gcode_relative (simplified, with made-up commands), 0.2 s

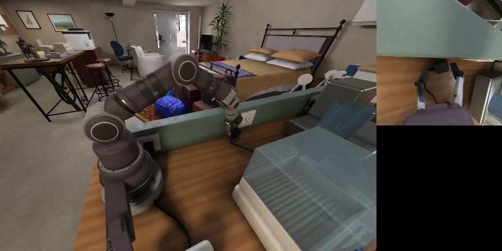R 421 16 71, 50 21 -84, 81 23 54, 50. Camera 43 -264 401, 39 70 -60, 87 -49 0

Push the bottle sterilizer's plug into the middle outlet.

G91 G1 X1.1 Y0.5 Z-2.1
